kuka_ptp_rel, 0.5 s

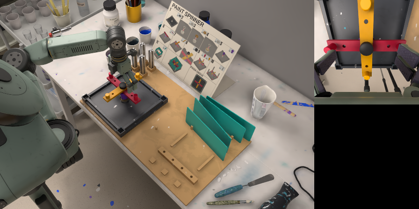R joints -88 112 75 114 64 94 -34, 598 180 148, 0 0 -100, 7 -100 0, 120. Torso joints 590. Camera 146 -634 1195, 37 48 -80, 78 -62 -1

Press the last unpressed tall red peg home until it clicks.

PTP_REL {A1 2.46, A2 -1.42, A3 0.94, A4 2.85, A5 9.60, A6 5.58, A7 -3.70}
